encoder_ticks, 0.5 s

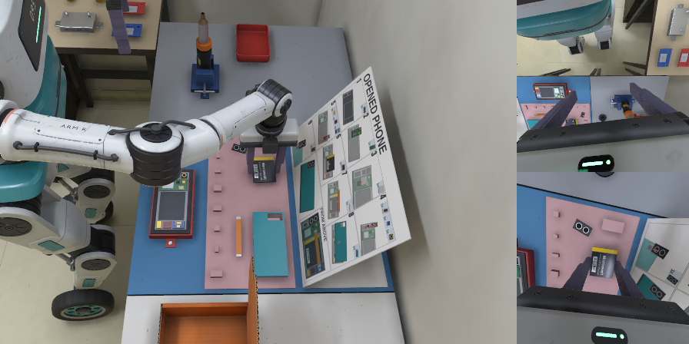R joints 87 19 -107 59 -84 73 -45, 584 -154 26, 0 0 -100, 100 -9 0, 57. L joints 109 31 -77 124 -63 99 -83, 292 90 285, 0 0 -100, 0 100 0, 128. Torso joints 368. Base. Camera 398 -758 981, 15 52 -84, 98 -17 7
3034,2262,835,2719,1096,2878,1536,57,3291,2403,1170,3458,1328,3173,1101,128,368,0,0,2048

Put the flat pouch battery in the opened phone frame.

3071,2316,828,2826,1097,2888,1587,51,3290,2403,1169,3459,1326,3171,1103,128,370,0,0,2048
